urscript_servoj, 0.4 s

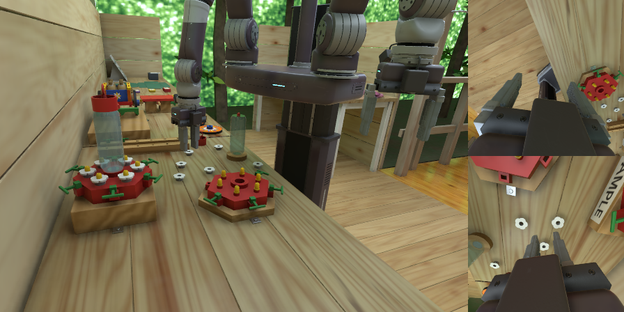R joints -17 15 67 83 -5 15 -68, 351 -103 112, 0 -2 -100, 100 0 0, 30. L joints 53 17 10 129 1 23 -19, 236 424 266, 1 0 -100, 57 -82 0, 94. Torso joints 826. Base. Camera 819 589 405, -64 -67 -37, -73 68 4
servoj([-0.3020, 0.2644, 1.1746, 1.4519, -0.0813, 0.2615, -1.1854]) # right
rq_move(174) # right
servoj([0.9330, 0.3053, 0.1746, 2.2565, 0.0144, 0.3958, -0.3377]) # left
rq_move(0) # left
set_torso([0.826])
set_base([0.000, 0.000, 0.0000])

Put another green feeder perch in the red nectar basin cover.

servoj([-0.0476, 0.3191, 1.1485, 1.3589, -0.0998, 0.3485, -0.6629]) # right
servoj([0.9324, 0.3048, 0.1747, 2.2571, 0.0119, 0.3951, -0.3348]) # left
